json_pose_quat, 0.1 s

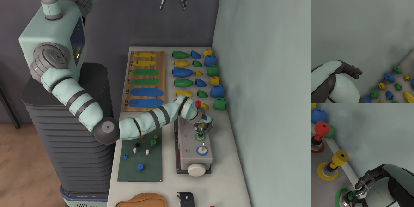R 597 -257 1001, 0 0 -100, 97 26 0, 17, tips 13 23 105, 20 54 105, 6 52 106. L 471 143 1347, 0 0 -100, -100 0 0, 81, tips 13 10 103, 18 -89 104, 3 -90 105. Base. Camera 411 -997 1873, -1 72 -70, 100 1 0
{"right": {"position": [0.597, -0.257, 1.001], "rotation": [0.001, 0.608, 0.794, 0.000], "gripper": 0.017, "thumb": [0.013, 0.023, 0.105], "index": [0.020, 0.054, 0.105], "middle": [0.006, 0.052, 0.106]}, "left": {"position": [0.471, 0.143, 1.347], "rotation": [0.001, 0.707, -0.707, -0.001], "gripper": 0.081, "thumb": [0.013, 0.010, 0.103], "index": [0.018, -0.089, 0.104], "middle": [0.003, -0.090, 0.105]}, "base": [0.000, 0.000, 0.000]}

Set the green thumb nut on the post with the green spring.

{"right": {"position": [0.596, -0.256, 1.015], "gripper": 0.040, "thumb": [0.013, 0.012, 0.105], "index": [0.020, 0.065, 0.105], "middle": [0.006, 0.066, 0.106]}}
